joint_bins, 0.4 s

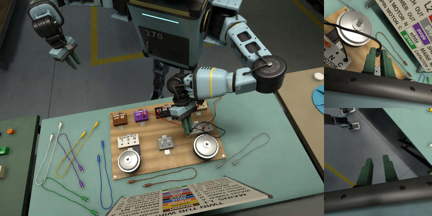R joints 115 73 -93 117 -75 91 -46, 380 -339 238, 0 15 -99, 100 1 0, 23. L joints 113 43 -114 125 52 -98 -23, 459 273 165, 51 46 -72, 85 -39 35, 12. Torso joints 502. Base. Camera 763 323 916, -42 -23 -88, -41 91 -5

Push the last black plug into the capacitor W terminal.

128 128 128 128 128 128 128 52 122 75 116 94 121 143 55 0 128 128 128 128
